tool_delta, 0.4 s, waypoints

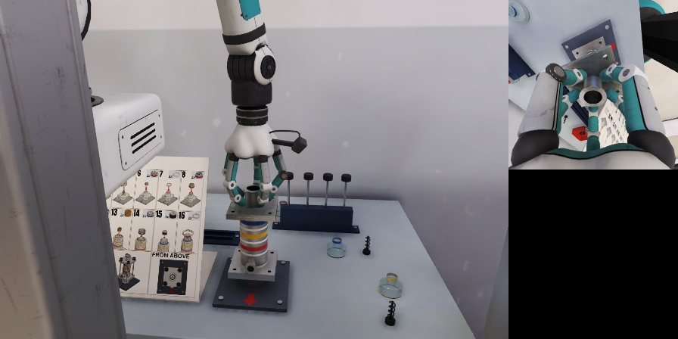R -5 307 709, 0 100 0, -99 0 -11, 43, tips 0 -30 146, 28 -9 146, 17 24 146, -17 24 146, -28 -9 146. Base. Camera 520, 0 34 94, 100 1 0

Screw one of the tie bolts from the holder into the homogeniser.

R500499499500500501511t500495500i506499500m504505501r497505500l495498501 B500500500
